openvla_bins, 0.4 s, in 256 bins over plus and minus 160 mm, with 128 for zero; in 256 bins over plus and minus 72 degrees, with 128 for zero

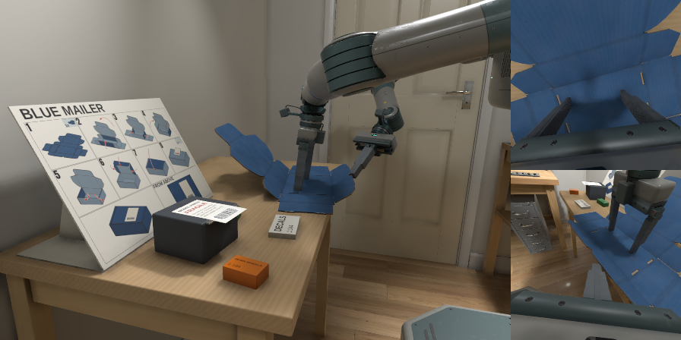R 310 10 1083, -60 71 -37, -66 -17 73, 0. L 141 32 1045, -11 96 27, 30 -22 93, 118. Base. Camera 1055, 0 -97 -24

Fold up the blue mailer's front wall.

94 110 140 124 120 130 0 128 128 128 128 128 128 236 128 128 128
